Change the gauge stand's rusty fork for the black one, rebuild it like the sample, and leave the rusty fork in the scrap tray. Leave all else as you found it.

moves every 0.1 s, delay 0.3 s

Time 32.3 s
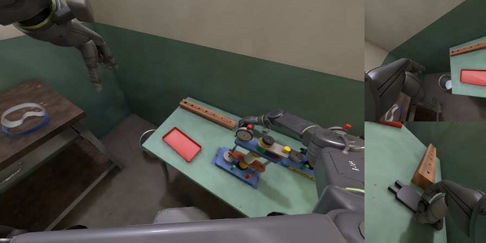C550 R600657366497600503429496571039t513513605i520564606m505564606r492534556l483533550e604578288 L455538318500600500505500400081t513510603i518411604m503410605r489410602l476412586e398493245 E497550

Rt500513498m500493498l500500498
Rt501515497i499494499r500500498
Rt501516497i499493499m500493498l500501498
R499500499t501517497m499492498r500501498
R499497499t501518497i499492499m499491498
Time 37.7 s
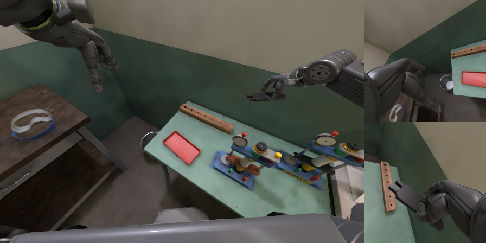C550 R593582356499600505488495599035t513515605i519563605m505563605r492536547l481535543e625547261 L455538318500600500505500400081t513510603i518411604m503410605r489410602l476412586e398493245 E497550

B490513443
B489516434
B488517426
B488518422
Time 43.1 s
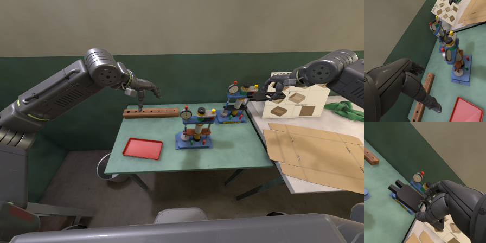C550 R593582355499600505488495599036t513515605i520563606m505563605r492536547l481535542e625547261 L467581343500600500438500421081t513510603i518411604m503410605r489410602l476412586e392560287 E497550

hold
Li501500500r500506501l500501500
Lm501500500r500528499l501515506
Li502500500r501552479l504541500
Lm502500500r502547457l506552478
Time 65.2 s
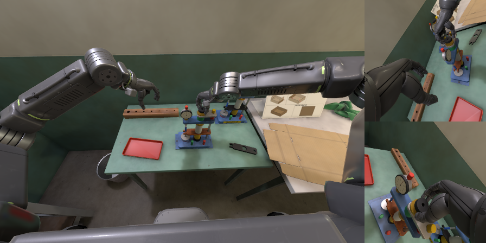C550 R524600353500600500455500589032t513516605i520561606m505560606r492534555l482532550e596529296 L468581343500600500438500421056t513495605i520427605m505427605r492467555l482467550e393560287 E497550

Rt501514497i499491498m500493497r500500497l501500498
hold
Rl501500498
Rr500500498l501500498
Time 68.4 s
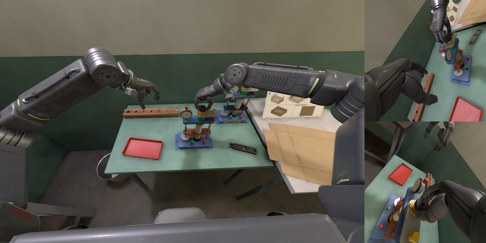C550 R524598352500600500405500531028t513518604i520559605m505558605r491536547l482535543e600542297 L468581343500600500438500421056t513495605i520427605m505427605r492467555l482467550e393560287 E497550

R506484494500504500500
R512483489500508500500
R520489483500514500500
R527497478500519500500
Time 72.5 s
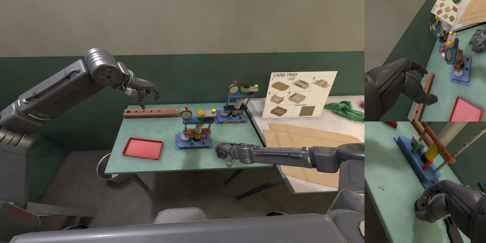C550 R556668327500600500455500589030t513516605i521560605m505559606r491536547l482535543e614574276 L468581343500600500438500421056t513495605i520427605m505427605r492467555l482467550e393560287 E497550

Rt500494500i500506500m500508500r500500501l500500501
Rt500489500i500511500m500513500r501497503l500500503
Ri499510500r500499504l501498503
Rt500495500r500499503l501497504
Rr500501504l500499504
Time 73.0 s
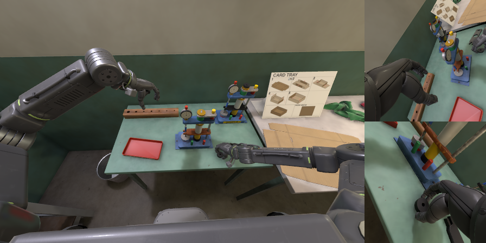C550 R556668327500600500455500589040t513512605i521565605m505565606r491536547l481535543e614574276 L468581343500600500438500421056t513495605i520427605m505427605r492467555l482467550e393560287 E497550

Ri500501500l500500503
Rr500500503
R500495499e499495504
R500488499l500500501
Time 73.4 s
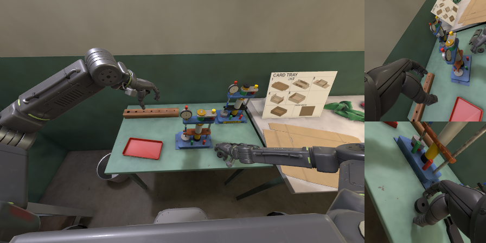C550 R556668327500600500455500589056t512505605i520573605m505573606r492535553l482533549e614574276 L468581343500600500438500421056t513495605i520427605m505427605r492467555l482467550e393560287 E497550

R500477499r500499501
R499467499
R499455499
R500445499
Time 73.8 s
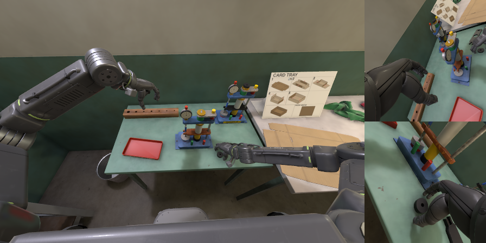C550 R556666327500600500455500589056t512505605i520573605m505573606r492534555l482533550e615572276 L468581343500600500438500421056t513495605i520427605m505427605r492467555l482467550e393560287 E497550

R500438499
R500435499
R499435499
R499435499e510475483
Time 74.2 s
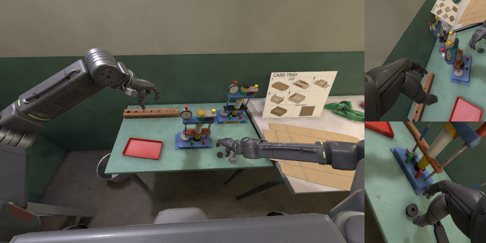C550 R556648327500600500455500589056t512505605i520573605m505573606r492534555l482533550e620562272 L468581343500600500438500421056t513495605i520427605m505427605r492467555l482467550e393560287 E497550

R499434499
R499434499
R498434500500501500500
R495435502500502500500
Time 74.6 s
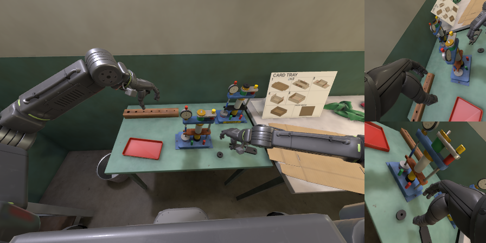C550 R556629328500600500455500589056t512505605i520573605m505573606r492534555l482533550e623553266 L468581343500600500438500421056t513495605i520427605m505427605r492467555l482467550e393560287 E497550

R489437507500505500500
R481442513500508500500e490478523
R469453522500513500500e480472542
R460466530500517500500e467469557
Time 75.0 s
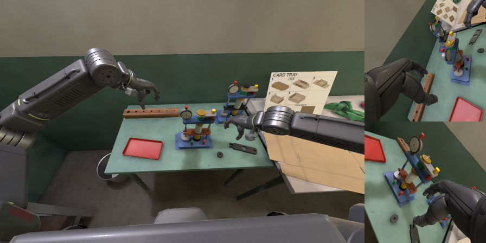C550 R555606328499600500456499590056t512505605i520573605m505573606r492534555l482533550e625549262 L468581344500600500438500421056t513495605i520427605m505427605r492467555l482467550e393560287 E497550

R452481535501520500500
R449492537501521500500
R450503535502520500500
R455510532502517500500
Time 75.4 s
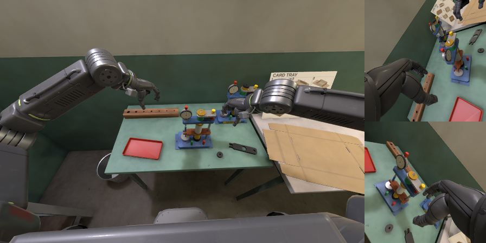C550 R545591336500600500471500596056t512505605i520573605m505573606r492534555l482533550e616539279 L468581344500600500438500421056t513495605i520427605m505427605r492467555l482467550e393560287 E497550

R464518525502512500500
R475522518501507501500e469507526
R486520511e479506516
R493515506e488505509
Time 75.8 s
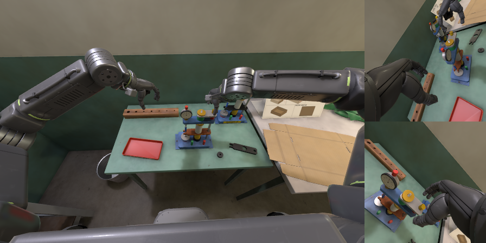C550 R529592348500600501493499600056t512505605i520573605m505573606r492534555l482533550e599536297 L468581343500600500438500421056t513495605i520427605m505427605r492467555l482467550e393560287 E497550

Re495504504
R499504500
hold
hold
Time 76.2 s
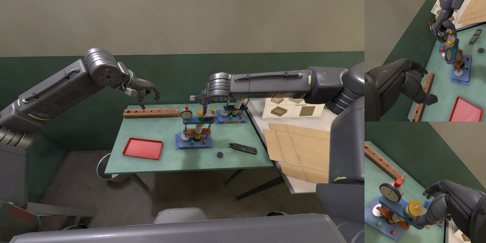C550 R524598353500600501497499600056t512505605i520573605m505573606r492534555l482533550e594538301 L468581343500600500438500421056t513495605i520427605m505427605r492467555l482467550e393560287 E497550

hold
R500502499i500499500m500499500
R500505498t500504500i500496500m500495500
R500510498500500499500
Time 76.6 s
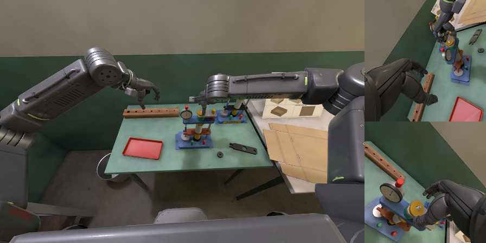C550 R524599353499600501497499600056t512505605i520573605m505573606r492534555l482533550e594538301 L468581343500600500438500421056t513495605i520427605m505427605r492467555l482467550e393560287 E497550

R500513498i500495500m500495500
R500513499t500504500i500495500m500495500
R500510499t500504500i500495500m500495500
R501506499t500504500i500495500m500494500
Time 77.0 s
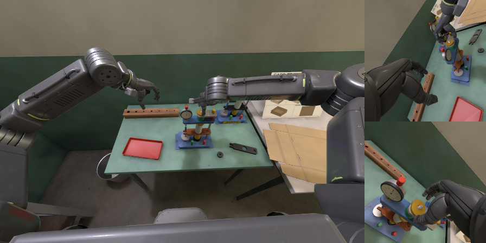C550 R524602353500600501497499600047t513509605i520568605m505568606r492534555l482533550e594540301 L468581343500600500438500421056t513495605i520427605m505427605r492467555l482467550e393560287 E497550

R501502499501500500500t500504500i500495500m500494500
Rt500504500i500495500m500494500
Rt500499500i500495500m500499500
Rt500503500i500498500m500498499
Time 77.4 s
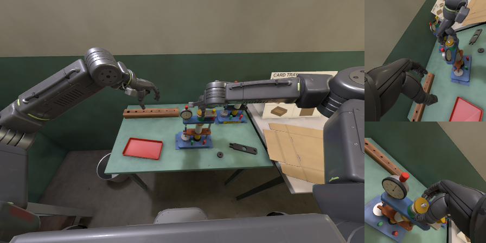C550 R524604353500600501497499600038t513512605i520563605m505562606r492534555l482533550e593541302 L468581343500600500438500421056t513495605i520427605m505427605r492467555l482467550e393560287 E497550

Rt500510498i500497499m500495498r500500499l501500499
Rt501517497i499495498m500493497r500500497l501500498
Rt501517497i499493498m500492497
Ri499492498m500491497l501500498
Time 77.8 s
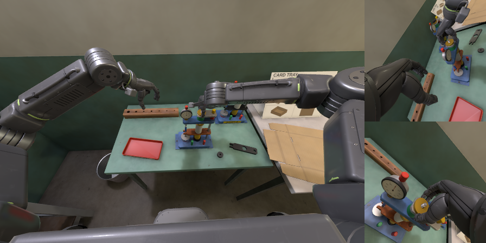C550 R524604353500600502497498600035t513513605i520561605m505561606r492534555l482533550e593541302 L468581343500600500438500421056t513495605i520427605m505427605r492467555l482467550e393560287 E497550

Rr500500498l500500498
Ri499492499m500491498r500500498
Rt501516497r500500498l500500498
Rt501514498i499494499m500492498r500500498
Rt501511498i500495499m500493498r500500498l500501498
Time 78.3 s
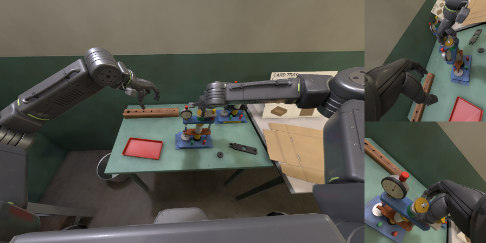C550 R524604353500600502497498600034t513514604i520561605m505561605r492533552l482533547e593541302 L468581343500600500438500421056t513495605i520427605m505427605r492467555l482467550e393560287 E497550

Rr500501498
Rl500501498
Ri499495499m500494498r500501499
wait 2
R500496498r499501499l500501499
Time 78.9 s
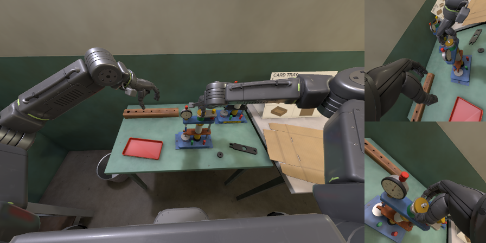C550 R524604353500600502497498600035t513513604i520560605m505560605r492534548l482534544e593541302 L468581343500600500438500421056t513495605i520427605m505427605r492467555l482467550e393560287 E497550

R500492498
R500485498
R501478498
R503470497e503484495
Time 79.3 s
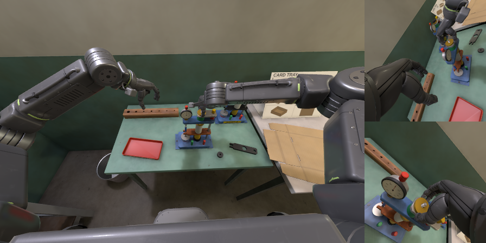C550 R524603353500600502497498600035t513513604i520560605m505560605r491535547l482535543e594541301 L468581343500600500438500421056t513495605i520427605m505427605r492467555l482467550e393560287 E497550

R507466493
R517472485
R530484476t500513498i499494499m500493498r500501500
R542497467t501515498i499493499 L505499499500499500500
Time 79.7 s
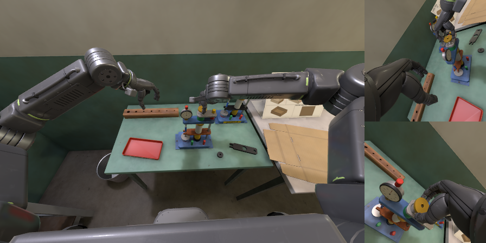C550 R525595352500600502497498600035t513513604i520561605m505560605r491535547l482535542e595537300 L468581343500600500438500421056t513495605i520427605m505427605r492467555l482467550e393560287 E497550

R549506462t501516498m499492498 L512499500500497500500e506494507
R550517460t501517497i499493498 L523499502500494500500e513487514
R548527462m500491498 L533500504500490500500e521478521
R540540468t501516497e531524460 L546500506501486500500e531470529
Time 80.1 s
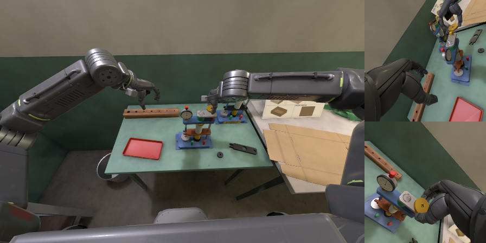C550 R536592343500600503497497600034t513514604i520560606m505561605r491536547l482536542e607537289 L469581343500600500439500421056t513495605i520427605m505427605r492467555l482467550e394560288 E497550

R532550474e521525470 L556500507501483500500e544462532
R521558482e511523484 L563500508501481500500e556456534
R514563488e503523496 L566501508501480500500e565454531
R508566493e497523507 L567501508501480500500e571454525
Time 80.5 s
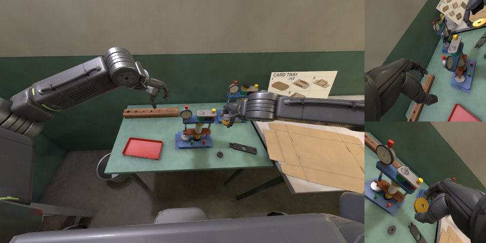C550 R550603332500600503497497600034t513514605i520560605m505560606r491536547l482535542e619545275 L483581346500600500451500413056t513495605i520427605m505427605r492467555l482467550e403550296 E497550

R504566495 L567500508501479500500e579455518
R503566495 L567500508501479499500e585458510
R502566496 L566501508501479499500e587469504
R502565496 L561506507502481499500e580491502
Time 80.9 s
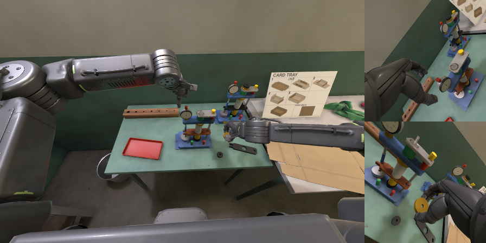C550 R554626329500600502497498600034t513514605i520560605m505560606r491536547l482535542e619553275 L506582349499600500473500404056t513495605i520427605m505427605r492467555l482467550e426535305 E497550

R502563497 L553513506501484500500e569514502
R501555497 L539523504501488499500e551527503
R501546498 L526531502500492499500e535532503
R499533498 L513536500e519533504
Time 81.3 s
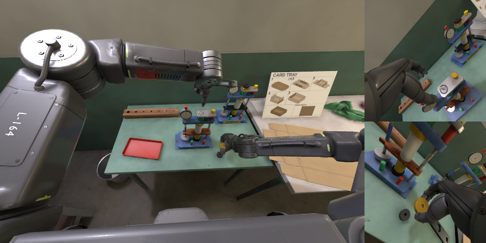C550 R555649328500600502497498600034t513514605i520560605m505560606r491536547l482535542e614563281 L527584352499600501496501400056t513495605i520427605m505427605r492467555l482467550e452529306 E497550

R499523498 L505536498e508532504
R499514498 L501529498e503525503
R500509499t500514497i500494499m499492497 L500520498e502518502
Rt500511498i500495499m500493497 L499511498501500500500e501511501
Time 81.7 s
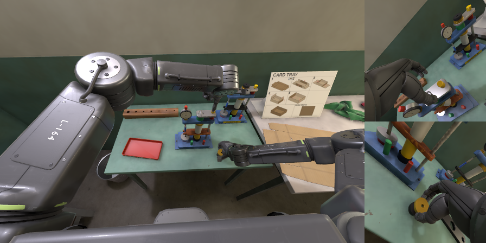C550 R556662327500600502497498600034t513514605i520560605m505560606r491536547l482535542e611570283 L534595352500600501503501400056t513495605i520427605m505427605r492467555l482467550e461539307 E497550

R500502499m500493498 L499505499e501510501
Rt500514498
R499500499t501516498i499494499m500492498 L499500499
Rt501517497i499493499
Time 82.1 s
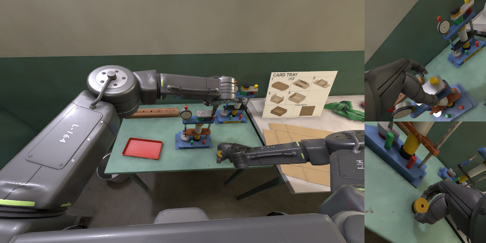C550 R556665327500600502497498600035t513513604i520560605m505560605r491536547l482535542e610571283 L534601352500600501503501400056t513495605i520427605m505427605r492467555l482467550e462544308 E497550

Rm499491497
hold
hold
hold
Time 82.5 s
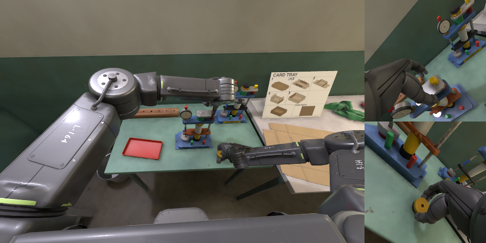C550 R556665327500600502497498600034t513514605i520560605m505561606r491536547l482535542e610571284 L534601353500600502503502400056t513495605i520427605m505427605r492467555l482467550e462545308 E497550

L498499498
R498498499 L497499498
hold
hold
hold
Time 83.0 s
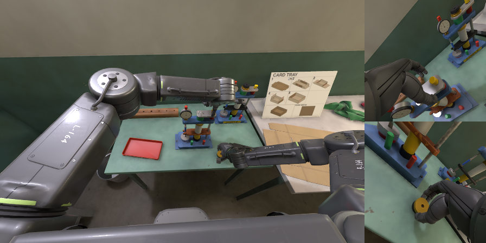C550 R556665327500600502497498600034t513514605i520560605m505560606r491536547l482535542e610571284 L534601352500600501503501400056t513495605i520427605m505427605r492467555l482467550e461545308 E497550

hold
Rt501508499i499496499m500496499 L499502499t500496500i500505500m500505500
Rt501500500i500499500m500499500 L498505499
Rt500499500i500501500m500501500 L498511500t500496500i500505500m500505500
Rt500499500i500502500m500502500 L498514500t500496500i500505500m500505500e502515501
Rt499499500i500503500m500503500 L498514500t500496500i500505500m500505500e501518501
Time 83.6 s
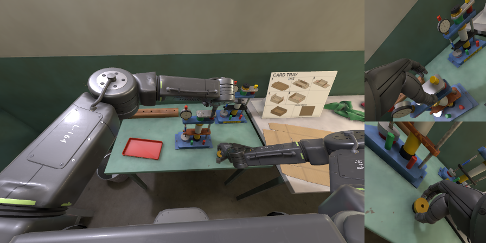C550 R556665327500600502497498600035t513513605i520560605m505561606r491536547l482535542e610571284 L534601352500600501503502400051t513493605i520429605m505429605r492467555l482467550e461545308 E497550

Rt500498500i500503500m500503500 L499511499t500496500i500505500m500505500e500517501
Rt500493500i500509500m500509500r500498502l500499503 Lt500496500i500501500m500501500
Rt500493500i500510500m500510500r500498503l500499502 Lt500499500i500499500m500499500
Rt500496500r500499505l501498505 Lt501487498i499507499m500507498l500500499
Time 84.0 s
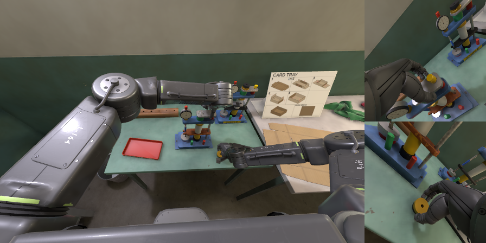C550 R556665327500600502497498600041t513511605i520564605m505564606r491536547l482535542e610571284 L533606353500600501503501400040t513488605i520436605m505436605r492467555l482467550e461550308 E497550

R500500499r500500504l500499502 Lt502473493i499515497m499515496r500500498l501500498
Rr500500504l501498503 Lt503463487i498521495m499520493
Rr500499503l501499502 Li498519495r500500497l501500498
R499499499r500500502 Lt504463486i498521494m500520493l501500498
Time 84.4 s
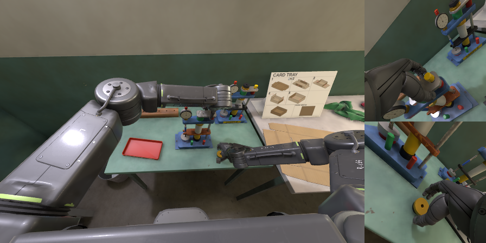C550 R556665327500600502497498600056t513505605i520573605m505573606r491534551l482534546e610571284 L533607353500600501503501400037t513486604i520437605m505436605r492467555l482467550e461551308 E497550

R499498499t500502500i500497500m501497500l500500502 Lr500500498
R499495499t500504500i500495500m501495500r500500501 Lr500500498l500500498
R499489499t500504500m500495499
R499480499t500504500i500497500 L499498499t504462485i498520494r500500498l500500498
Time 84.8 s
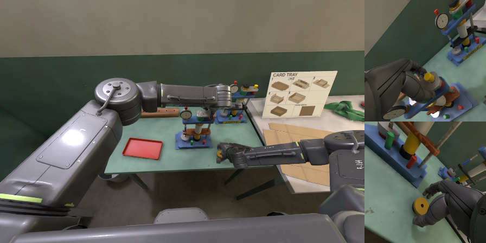C550 R556665327500600502497498600055t513505605i520573605m505573606r491534555l482532549e610571284 L533607353500600501503501400035t513485605i520438605m506438605r492467552l483467547e461551308 E497550

R499469499t500503500m500497499e512488489 L499497499
R499457499t500514499i499493500m500493499r500500498l500501499 L499495499
R499447499t500501500i500499500m500499500r501500500l500501500 L498493499r499499499l500499499
R500440502500500502500i500501500m500502501r500500501 L499491498
